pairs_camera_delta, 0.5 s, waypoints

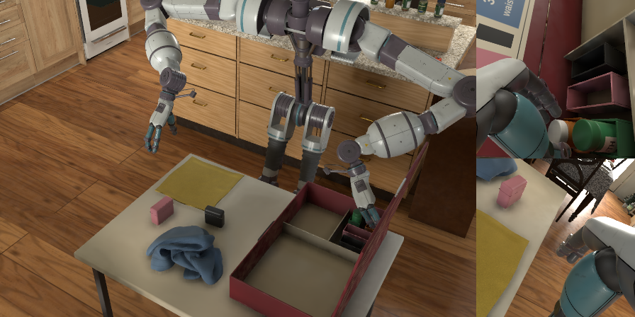R -305 -75 2131, -1 80 60, -52 51 -68, 119, tips 21 -14 152, 30 130 154, 6 130 155. L 474 209 1835, 47 71 52, -5 -57 82, 41, tips 22 -28 153, 30 -88 154, 6 -89 155. Base. Camera 1360, 1 -80 -60

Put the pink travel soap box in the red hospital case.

R: position x=+0 y=+0 z=+0 index index_x=+0 index_y=+0 index_z=+0 middle middle_x=+0 middle_y=+0 middle_z=+0 | L: position x=-22 y=-65 z=-47 grip=+1 thumb thumb_x=+0 thumb_y=+0 thumb_z=+0 index index_x=+0 index_y=+0 index_z=+0 middle middle_x=+0 middle_y=+0 middle_z=+0 | base forward=+0 left=+0 turn_left=+0.0
